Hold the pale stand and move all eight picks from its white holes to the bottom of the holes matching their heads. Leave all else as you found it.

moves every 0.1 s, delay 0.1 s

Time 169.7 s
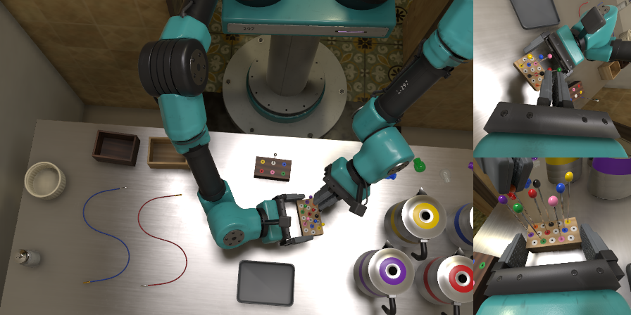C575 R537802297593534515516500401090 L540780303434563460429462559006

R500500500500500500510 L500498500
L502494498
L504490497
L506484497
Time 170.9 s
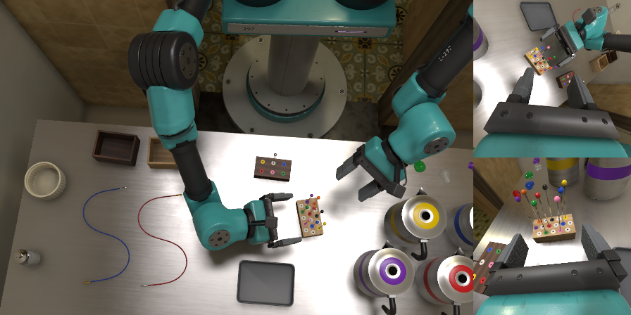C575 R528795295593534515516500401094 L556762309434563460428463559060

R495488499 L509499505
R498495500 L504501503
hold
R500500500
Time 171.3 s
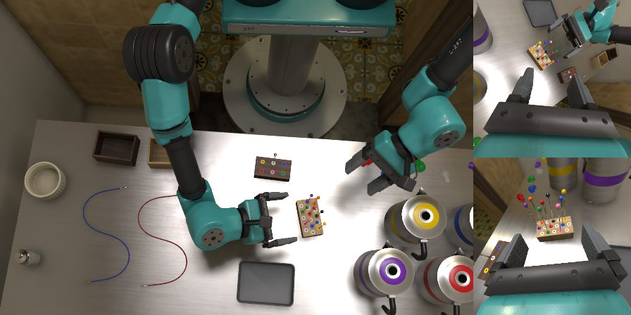C575 R526790295593534515516500401094 L560761311434563460428463559060

hold
hold
hold
hold
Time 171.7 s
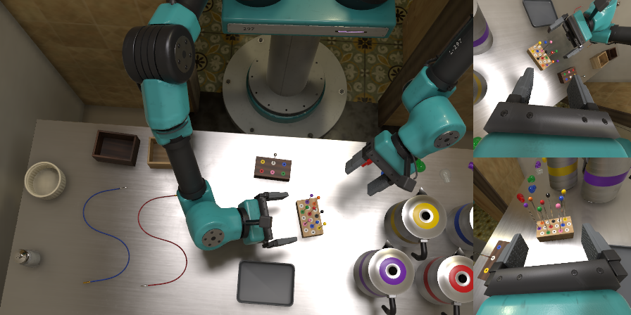C575 R526790295593534515516500401094 L559761311434563460429463559060

hold
hold
hold
hold
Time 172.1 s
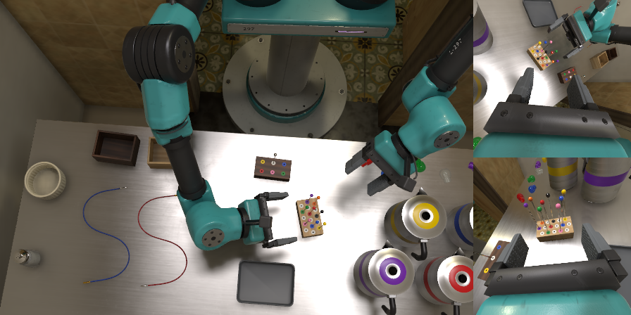C575 R526790295593534515516500401094 L559761311434563460429463559060

done
